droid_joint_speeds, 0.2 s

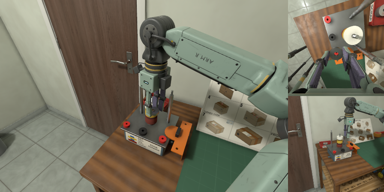R joints 41 112 -64 110 -59 105 8, 593 137 231, 0 0 -100, 94 -35 0, 38. Torso joints 618. Base. Head 22 35. Camera 237 32 544, 76 30 -58, 37 -93 0

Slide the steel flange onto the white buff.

[-0.37, 0.15, -0.16, -0.71, -0.10, 0.17, -0.31, 0.73, 0.000, 0.000, 0.000, 0.00, 0.00, 0.00]
